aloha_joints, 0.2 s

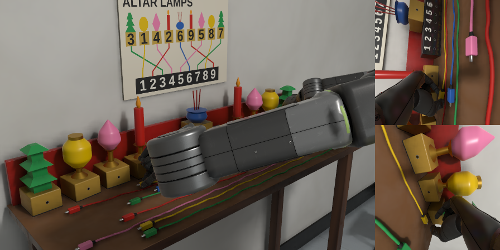R joints 73 56 -85 84 22 -60 35, 609 -469 45, 10 -64 -76, 99 7 7, 8, tips 15 30 124, 15 63 125, 6 43 74, -10 40 67, -21 39 60. L joints 70 48 -87 94 18 -47 24, 617 264 18, 45 46 -76, -77 64 -7, 4, tips 15 -33 124, 16 -61 124, 6 -44 68, -10 -41 61, -21 -40 55. Torso joints 261. Base. Camera -154 809 469, 70 -64 -30, -68 -74 -1
[1.226, 0.842, -1.522, 1.647, 0.316, -0.823, 0.419, 0.04, 0.015, -0.033, 0.124, 0.016, -0.061, 0.124, 0.006, -0.044, 0.068, -0.010, -0.041, 0.061, -0.021, -0.040, 0.055, 1.281, 0.984, -1.489, 1.462, 0.385, -1.043, 0.611, 0.09, 0.015, 0.030, 0.124, 0.015, 0.063, 0.125, 0.006, 0.043, 0.074, -0.010, 0.040, 0.067, -0.021, 0.039, 0.060, 0.261, 0.000, 0.000, 0.000]

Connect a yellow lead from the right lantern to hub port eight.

[1.256, 0.780, -1.502, 1.645, 0.339, -1.027, 0.487, 0.03, 0.015, -0.033, 0.125, 0.016, -0.061, 0.125, 0.006, -0.043, 0.069, -0.010, -0.041, 0.062, -0.021, -0.040, 0.055, 1.279, 0.982, -1.489, 1.459, 0.384, -1.041, 0.612, 0.08, 0.015, 0.030, 0.124, 0.015, 0.064, 0.125, 0.006, 0.043, 0.074, -0.010, 0.040, 0.066, -0.021, 0.039, 0.060, 0.262, 0.000, 0.000, 0.000]
